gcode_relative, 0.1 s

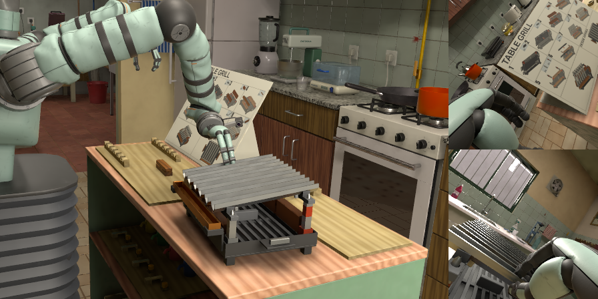R 455 -365 999, 3 -61 -79, -37 -75 56, 1, tips 12 32 105, 18 44 105, 4 47 104. L 509 371 1117, 0 -1 -100, -90 44 0, 40, tips 13 -13 104, 18 -65 105, 3 -66 105. Base. Camera -73 -1350 1340, 44 86 -27, 89 -45 4

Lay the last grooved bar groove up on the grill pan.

T1 G91 G1 X1.0 Y0.6 Z0.3 A0.0 B0.0 C0.0 S3.6
T1 M100 (thumb) 0.0 -1.8 0.2
T1 M100 (index) 0.3 1.3 0.0
T1 M100 (middle) 0.0 1.0 -0.1
T2 G91 G1 X0.0 Y0.0 Z0.0 A0.0 B0.0 C0.0 S39.9
